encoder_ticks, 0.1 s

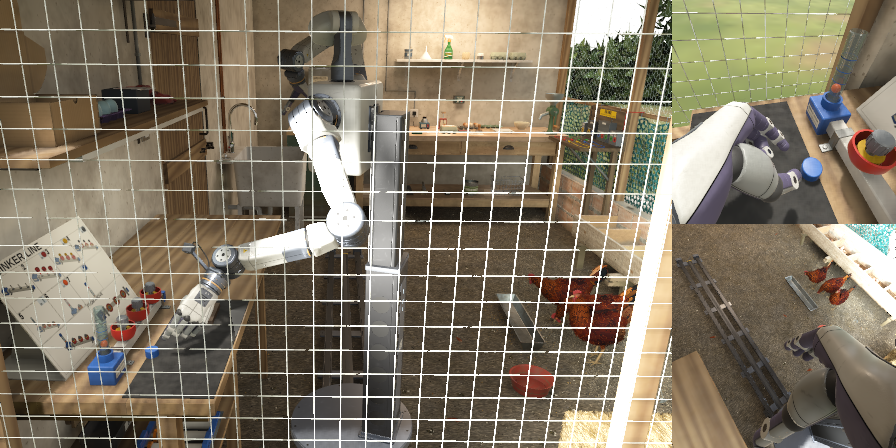R joints -17 142 51 139 -48 98 28, 300 -251 1350, 38 -8 -92, -61 -77 -18, 96, tips 15 -12 123, 21 106 124, 4 106 125, -13 107 122, -28 104 102. L joints -39 31 25 101 -14 -52 134, 286 644 920, 61 21 -77, 33 -94 0, 14, tips 15 -26 124, 15 -67 125, 6 -44 74, -10 -40 66, -22 -39 59. Torso joints 894. Base. Camera -456 1618 1571, 29 -91 -31, -95 -31 1
1850,3661,2624,3630,1499,3168,2363,96,15,-12,123,21,106,124,4,106,125,-13,107,122,-28,104,102,1602,2399,2331,3198,1894,1458,3576,14,15,-26,124,15,-67,125,6,-44,74,-10,-40,66,-22,-39,59,894,0,0,2048

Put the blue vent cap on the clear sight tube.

1847,3664,2624,3627,1498,3168,2362,96,15,-12,123,21,106,124,4,106,125,-13,107,122,-28,104,102,1670,2400,2299,3115,1875,1495,3576,28,15,-17,124,15,-76,125,6,-44,74,-10,-40,66,-22,-39,59,894,0,0,2048
